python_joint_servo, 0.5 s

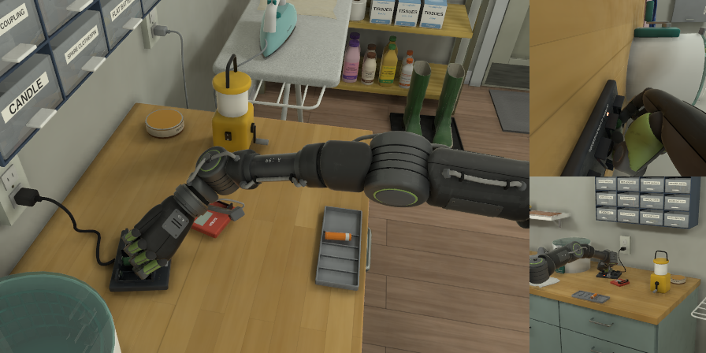R joints 102 10 -29 39 -83 54 24, 723 -255 24, 72 -15 -68, 25 97 5, 8, tips 18 34 97, 21 67 97, 7 50 67, -12 46 61, -26 44 55. Torso joints 735. Camera 543 322 704, -5 -76 -65, -100 6 1
arm.servo_j([1.776, 0.169, -0.513, 0.676, -1.443, 0.945, 0.415])
arm.gripper.move(0.008)
arm.move_thumb(0.018, 0.034, 0.097)
arm.move_index(0.021, 0.067, 0.097)
arm.move_middle(0.007, 0.050, 0.067)
arm.move_ring(-0.012, 0.046, 0.061)
arm.move_little(-0.026, 0.044, 0.055)
torso.move(0.735)

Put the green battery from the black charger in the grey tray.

arm.servo_j([1.776, 0.170, -0.511, 0.679, -1.438, 0.940, 0.399])
arm.gripper.move(0.002)
arm.move_thumb(0.018, 0.038, 0.097)
arm.move_index(0.021, 0.062, 0.096)
arm.move_middle(0.006, 0.050, 0.070)
arm.move_ring(-0.012, 0.046, 0.064)
arm.move_little(-0.026, 0.044, 0.058)
